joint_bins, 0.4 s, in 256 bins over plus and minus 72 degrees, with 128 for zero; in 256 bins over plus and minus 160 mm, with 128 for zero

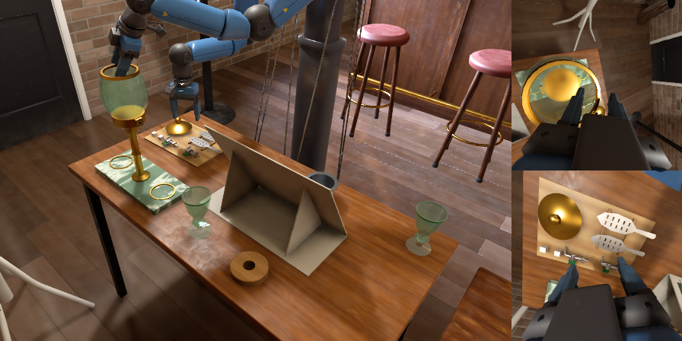R joints -1 -6 102 0 -95 150, 397 -209 870, 0 0 -100, -52 85 0, 74. L joints -31 45 66 18 -87 14, 629 -195 1123, 18 -46 -87, -38 -85 37, 46. Torso joints 801. Base. Camera 1165 813 1551, -60 -53 -59, -67 74 2

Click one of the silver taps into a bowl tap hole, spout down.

129 131 123 128 130 109 118 130 128 143 129 113 131 124 128 128 128 128
